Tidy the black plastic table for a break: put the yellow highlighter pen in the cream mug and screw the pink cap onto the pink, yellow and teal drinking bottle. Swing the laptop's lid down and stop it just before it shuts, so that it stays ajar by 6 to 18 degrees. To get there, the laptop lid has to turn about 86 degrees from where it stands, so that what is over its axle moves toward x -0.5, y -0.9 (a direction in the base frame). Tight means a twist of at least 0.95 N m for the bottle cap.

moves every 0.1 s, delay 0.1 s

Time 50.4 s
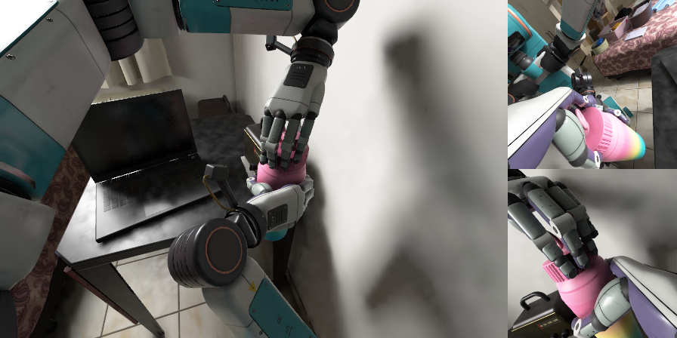C540 R512572327497537593600500503089t516502623i521609614m504602623r487603620l472605596e537607242 L511551330499600499538501593068t499493621i525411623m508409623r489410620l472415605e448501329

Rt499484497i500516489m500512495r500511494l499510491 L491492526503470500500t514460491i495519501e479501498
Rt498484495i500514490m500511494l498510490 L489493519501470500500t515459490e475505498
Rt503486494m500509493r501507495l497510489 L487493513501470500500
Rt502490495r500508494 L484494508500470500500t511457489r500506500
Rt499495497r500506496l499503496 L482495505500470499500
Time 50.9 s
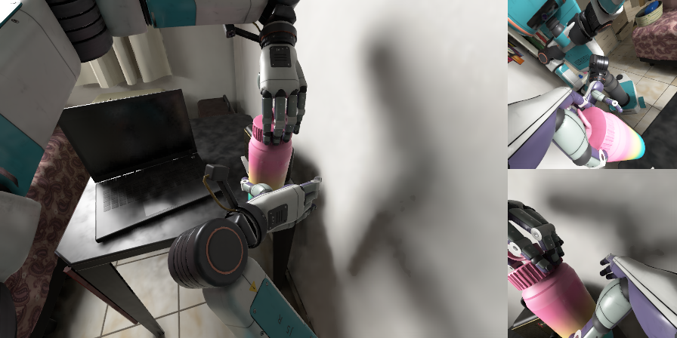C540 R512572327497538593600500504093t516480617i521629600m504617616r488616612l470620582e537607242 L505547341498600502481497598070t511495623i523410623m506410623r488414620l472415605e433503327

Rt498498499i500501499l500500499 L481496504500470499500e460502487
Rr500499501l500499502 L481495504500470499500t505456488m500516498r500505500e461502485
Rm500499501r500498502l501498502 L481494504500470499500e462505484
Rt500500499r500498502l501498503 L481495505500470499500e464506483
Ri500499501l501498503 L482495505499471499500e466505481
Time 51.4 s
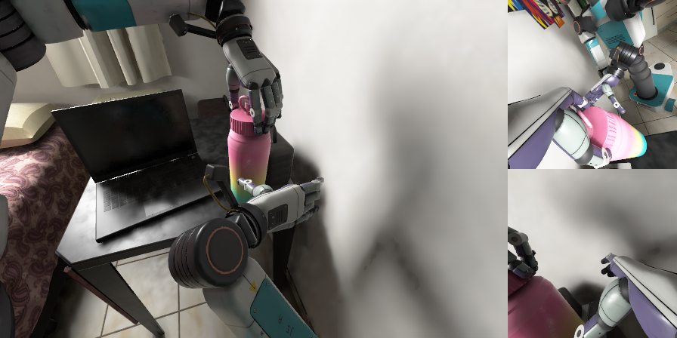C540 R512572327497538593600500504093t515476615i521631599m504619614r487620610l469621581e537607242 L496546343498600501435498576070t515496623i522410623m505411623r487416620l472415605e416505321

Ri500498502l501498503 L483495505499471499500
Ri500497502l501498503 L484496507500470499500
Ri500497502l501498502 L484497510500470500500
Rt500500501i500497503l501498502 L484497513500470500500
Rl501498502 L484497519500470500500
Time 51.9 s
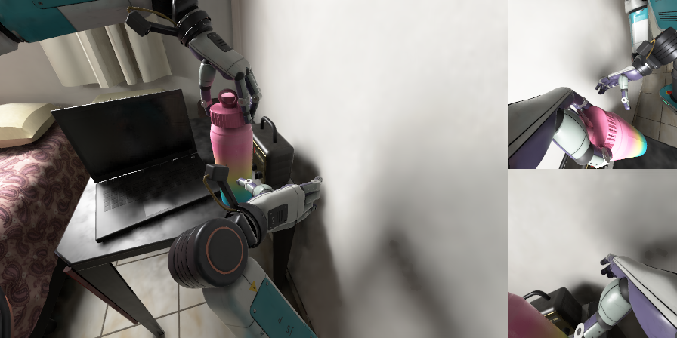C540 R512572327497538593600500504093t515475615i521627601m504618615r488619611l471617586e537607242 L486544348500600500403500522070t516496623i522410623m505411623r487417620l472415605e398511309

Ri500498502l501498502 L483498528500470500500e488505490
Ri500497502l501498502 L485499537500470500500
Ri500497503l500498502 L487500542500470500500
Ri500497503 L489501544500470500500
Rt500501500i500497503 L490501545501470500500
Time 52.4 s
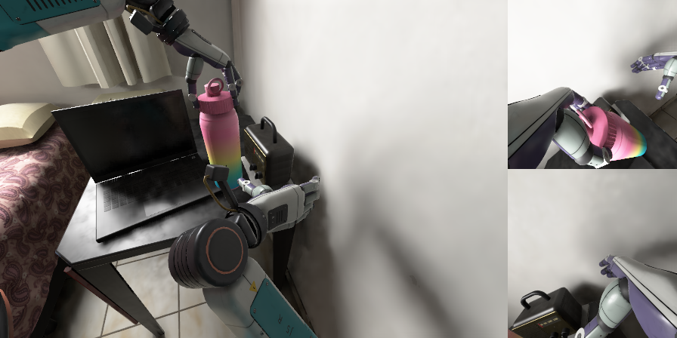C540 R512572327497538593600500504093t515476616i521624605m504618615r488619611l471614588e537607242 L478544364500600499404500471070t516496623i522410623m505411623r487417620l472415605e395512307

Ri500497502 L491501546501470500500
Ri500497502 L490501546501470500500
Ri500497502 L490501545500470501500
Ri500497502 L492502545500470501500r501505499
Ri500497502 L495503545501470501500
